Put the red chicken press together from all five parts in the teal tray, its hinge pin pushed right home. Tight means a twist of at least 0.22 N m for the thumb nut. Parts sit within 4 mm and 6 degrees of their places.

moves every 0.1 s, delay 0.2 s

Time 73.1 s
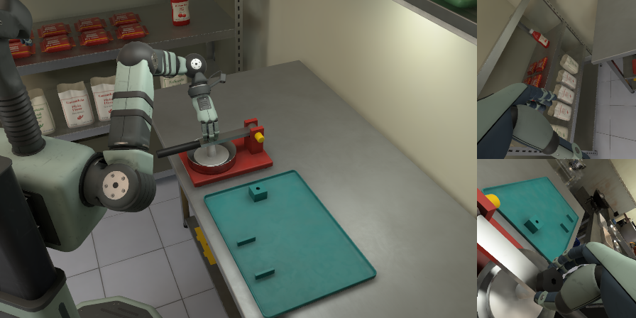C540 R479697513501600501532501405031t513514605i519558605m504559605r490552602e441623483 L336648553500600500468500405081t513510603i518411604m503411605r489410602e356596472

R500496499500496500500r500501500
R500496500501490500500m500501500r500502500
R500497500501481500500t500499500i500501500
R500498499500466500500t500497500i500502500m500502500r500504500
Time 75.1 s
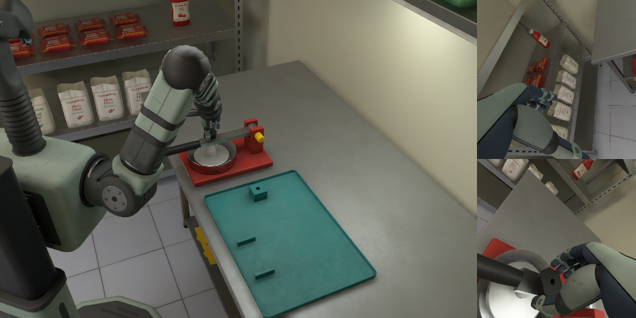C540 R477696514500600500484500599048t513509605i518569606m503569606r490570603e480606434 L337648553500600500468500405081t513510603i518411604m503411605r489410602e356596472

R500500498500446500500
R499500498500445500500
R499500498500445500500
R500500498499446500500
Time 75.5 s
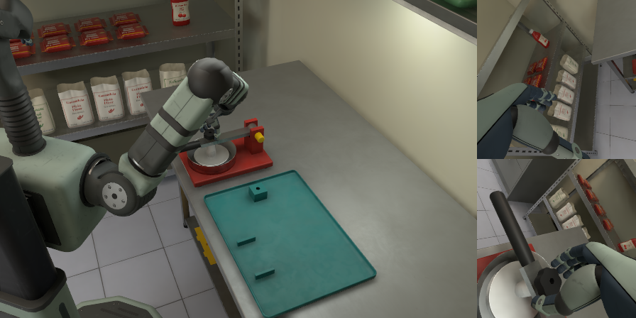C540 R478696513500600501418500558048t513509605i518569606m503569606r490570603e486613443 L336648553500600500468500405081t513510603i518411604m503411605r489410602e356596472

R500499497499445499500
R500499497499445499500
R499499498499446500500
R500500499499447500500
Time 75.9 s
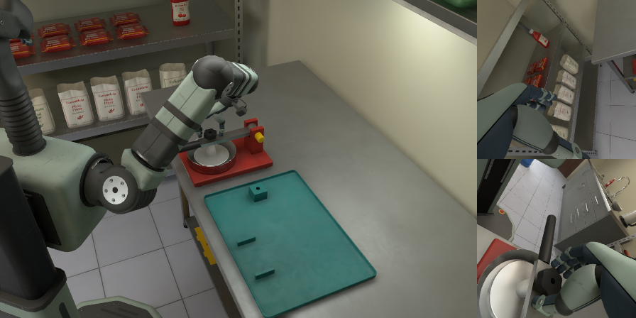C540 R478696513501600501400501492048t513509605i518569606m503569606r490570603e484618456 L337648553500600500468500405081t513510603i518411604m503411605r489410602e356596472

R500500499500448500500
R500500499500457500500e472504525
R500499499499468500500
R500499499499483499500
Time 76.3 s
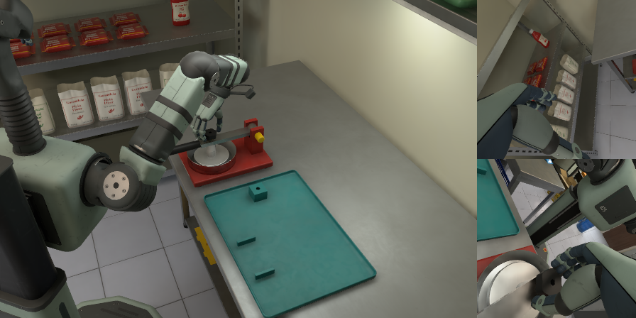C540 R479696513500600502442502418048t513509605i518569606m503569606r490570603e472623473 L336649553500600500468500405081t513510603i518411604m503411605r489410602e356596472

hold
hold
hold
R499500499501502501500t500502500i500498500m500498500r500498500
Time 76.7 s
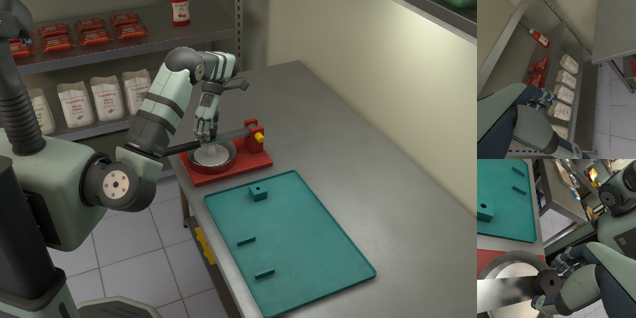C540 R479696513501600501461501408048t513509605i518569606m503569606r490570603e468623475 L336648553500600500468500405081t513510603i518411604m503411605r489410602e356596472

R499499499501504501500t500505500i500495500m500494500r500495500
R500499499500504500500
R500500498500504500500t500505500i500495500m500494500r500495500
R499500498500503500500t500504500i500494500m500494500r500494500
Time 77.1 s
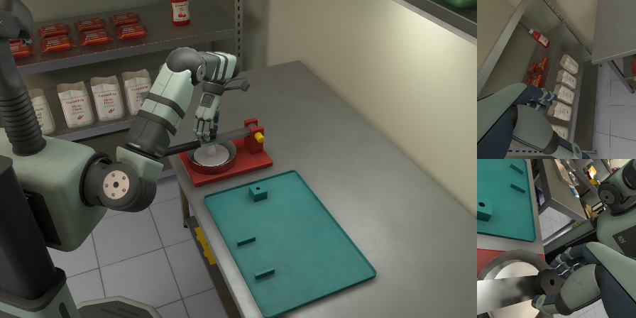C540 R479696513500600502459501409044t513511605i518567606m503567606r490568603e469623474 L336648553500600500468500405081t513510603i518411604m503411605r489410602e356596472

R499499499500503500500t500499500i500494500m500494500r500494500
R500500499500503500500i500494500m500499500r500494500
R500501499501505500500t500504499i500498499m500498499r500494500
R499503499501510500500t501514498i499494498m500496498
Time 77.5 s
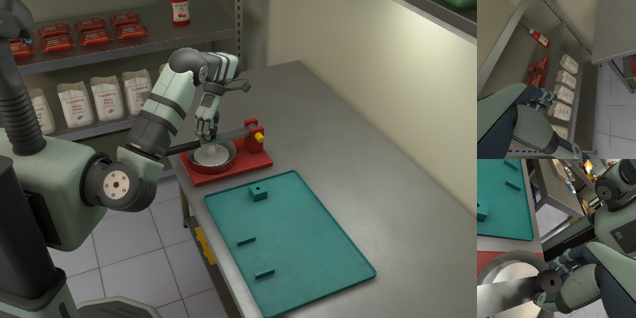C540 R479696513500600501454501411035t513512605i518560606m503561606r490560603e471623474 L336648553500600500468500405081t513510603i518411604m503411605r489410602e356596472

R499503499500518500500t502521496i499490497m500493498
R499503499500533500500t501517497i499491498m500494498
R499502499500547501500t501518496i500490497
R499502499500553501500t501520495i500488497m501493498
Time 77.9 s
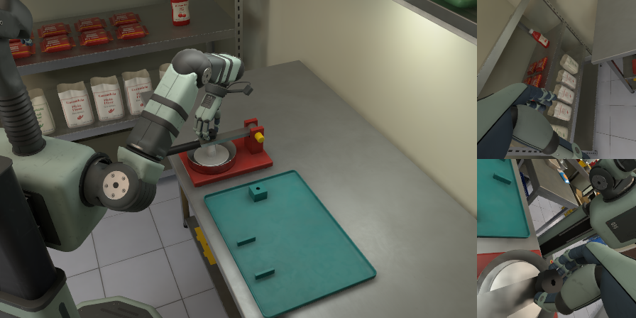C540 R479696513500600502442502419033t513514604i518559605m503560605r490555603e473623472 L336648553500600500468500405081t513510603i518411604m503411605r489410602e356596472

R498502499500554500500t502521495
R498502500500555500500m501492498
R498502500500555500500
R499502501500555500500e509487459
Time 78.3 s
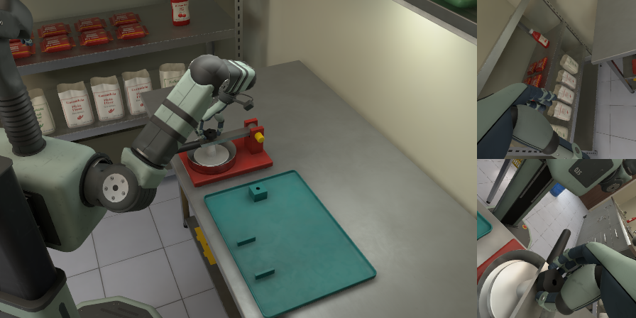C540 R478697513501600501401501487032t512515604i519558605m504560605r490555603e485618455 L336648553500600500468500405081t513510603i518411604m503411605r489410602e356596472

R500502501500555500500
R500501501501555500500
R500501501501554500500
R501502501500555500500
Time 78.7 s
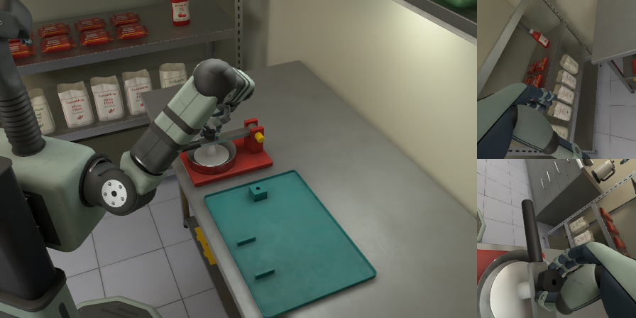C540 R477697513500600501421499561032t513516604i519559605m504561605r490555603e487612438 L336648553500600500468500405081t513510603i518411604m503411605r489410602e356596472

R501502501500555500500
R501501501500555500500
R501501501501554500500
R501502500501554500500
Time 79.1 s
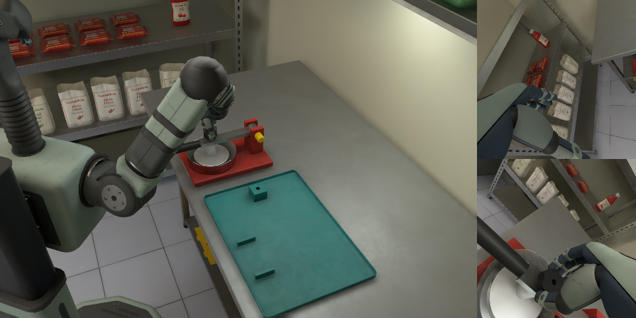C540 R477697514500600501488499599032t513516604i519559605m504561605r490555603e478605435 L336648553500600500468500405081t513510603i518411604m503411605r489410602e356596472

R501502500501555500500
R502502500500555500500
R502502499500554500500
R502502499500554500500
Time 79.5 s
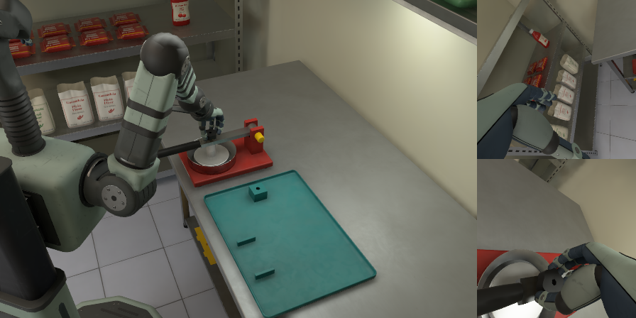C540 R477697515499600501553499584031t512515604i519558605m504560605r490555603e461599444 L336648553500600500468500405081t513510603i518411604m503411605r489410602e356596472

R502502498500555500500
R502502498500556500500
R501502497500555500500t504520495
R501502497500555500500
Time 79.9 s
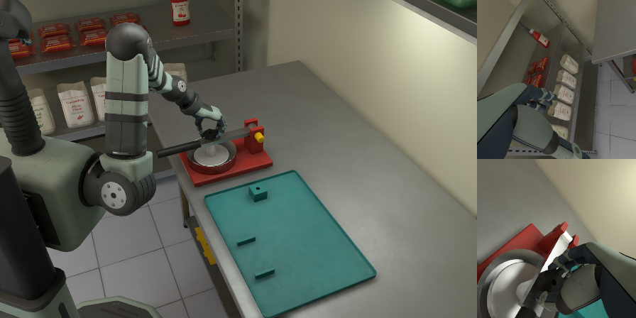C540 R479697515500600501599500513031t512516604i519558605m504561605r490555603e441604462 L336649553500600500468500405081t513510603i518411604m503411605r489410602e356596472

R501502497500555501500
R500502497500555501500
R500502497500553501500
R499502497500544501500
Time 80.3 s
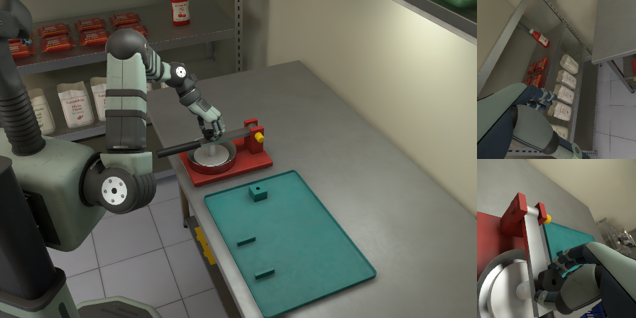C540 R479697514500600502585501447031t514516604i519559605m504560605r490555603e440612472 L336649553500600500468500405081t513510603i518411604m503411605r489410602e356596472

R499502497500533501500
R499502498500517500500
R499502499500506500500
hold
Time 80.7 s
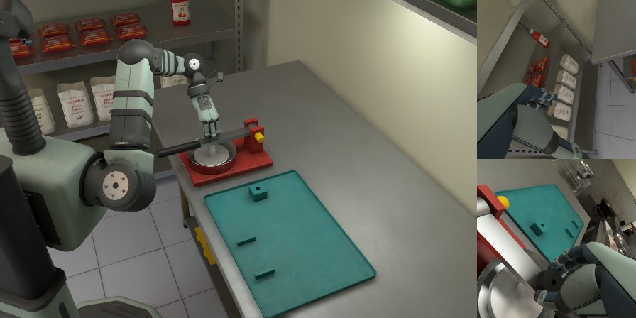C540 R480697514500600502533502406031t514515604i519559605m504560605r490555603e442623483 L336649554500600500468500405081t513510603i518411604m503411605r489410602e356596472

R499502499t501520495i498488497
Rt500515497i498491498m500494498
R499500499500499500500t500505499i500497499m500498499
R499498499500498500500t500499500i501500500m500501500
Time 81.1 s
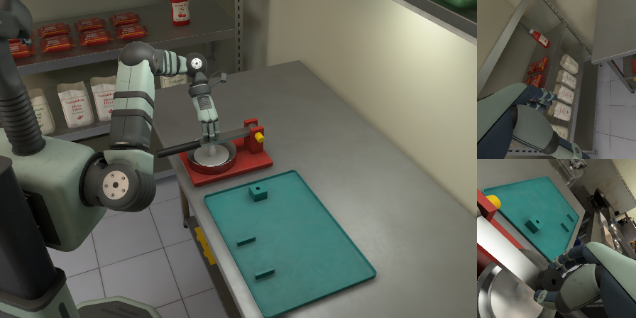C540 R480697514500600502531502405031t514516604i518559605m504560605r490555603e442623483 L336648553500600500468500405081t513510603i518411604m503411605r489410602e356596472

R499498499500497501500i501500500r500501500
R500498499500495501500i500501500m500501500r500502500
R500498499500490500500t500499500r500502500
R500498499500482499500t500497500i500502500m500503500r500504500
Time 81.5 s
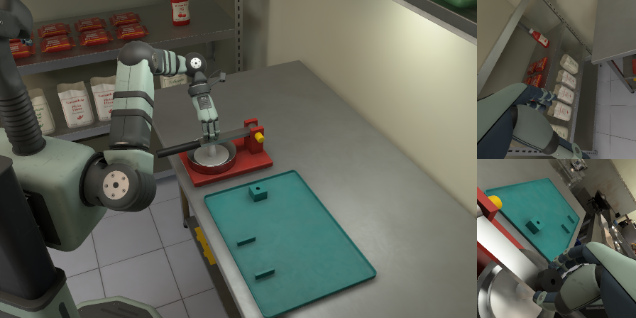C540 R479696514500600502535502406035t514514604i519561605m503562605r490555603e441622482 L336649553500600500468500405081t513510603i518411604m503411605r489410602e356596472

R500499499500467500500t499494500i500507500m500507500r500508500
R500500500500453500500t499495500i499508500m500507500r500510500
R499499500500446499500t499498500r500510500
R499499500500446499500t499500500
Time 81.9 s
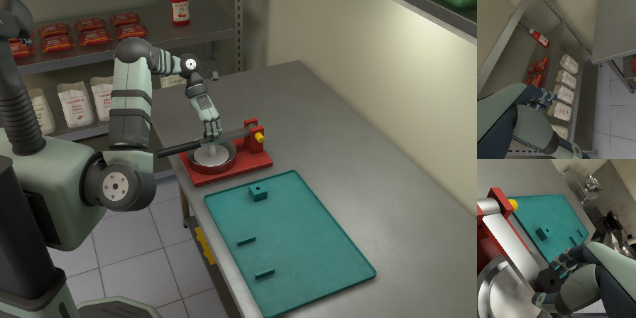C540 R479696514499600501566501425044t514510604i519565605m503567605r490562603e440614475 L336649554500600500468500405081t513510603i518411604m503411605r489410602e356596472

R499499501500446500500i499501500
R499500501501446500500
R499499500501446500500
R499499499500446499500
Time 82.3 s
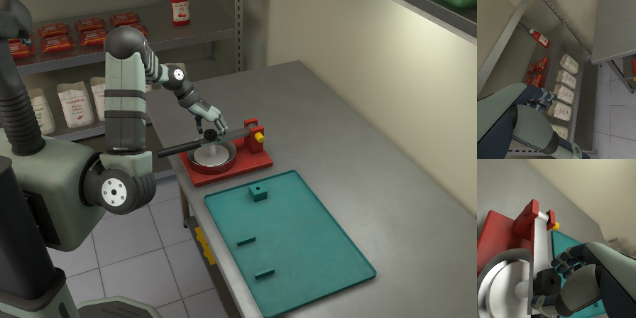C540 R479696514499600501600501494049t513509604i518570605m503570605r490570603e442604462 L336649553500600500468500405081t513510603i518411604m503411605r489410602e356596472

R499499499500446499500
R499499499500446500500
R500499499500446500500
R501499498500446500500
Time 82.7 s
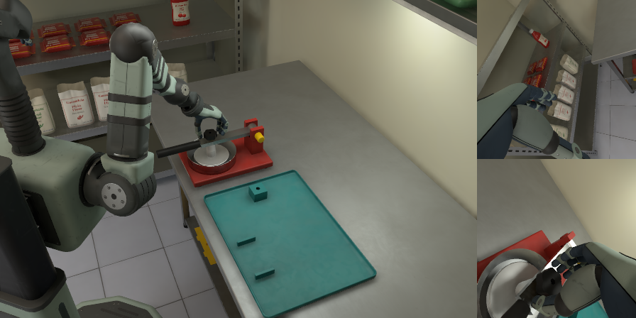C540 R478696514500600501580500559049t513509604i518570605m503570605r490570603e450599451 L336649553500600500468500405081t513510603i518411604m503411605r489410602e356596472

R501500498500446499500
R500499498500445499500
R500499498500445499500
R499500498500445500500
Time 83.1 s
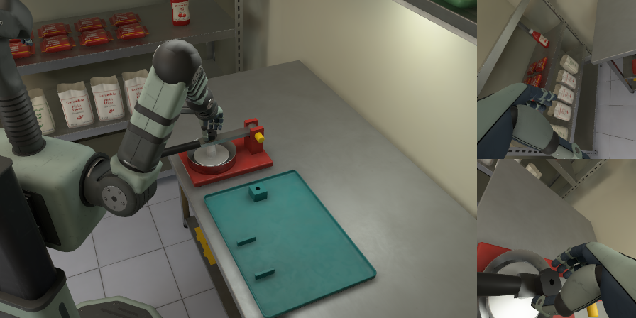C540 R477696514500600501505499600049t513509604i518570605m503570605r490570603e478605434 L336648553500600500468500405081t513510603i518411604m503411605r489410602e356596472

R499500498500445500500
R500500498500445500500
R500500498500445499500
R500500497500445499500
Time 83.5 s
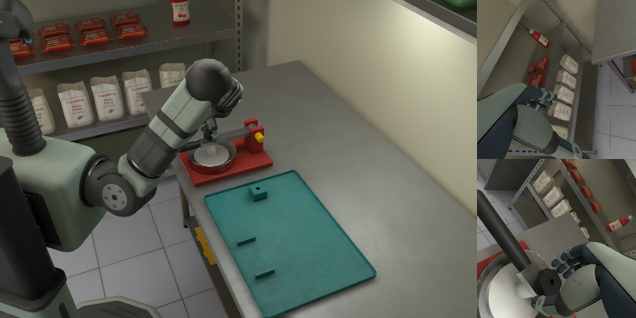C540 R477696514500600501440499580049t513509604i518570605m503570605r490570603e485611436 L336648553500600500468500405081t513510603i518411604m503411605r489410602e356596472

R499500497499445500500
R500500498499445500500
R500500498499445500500
R500499498500446499500
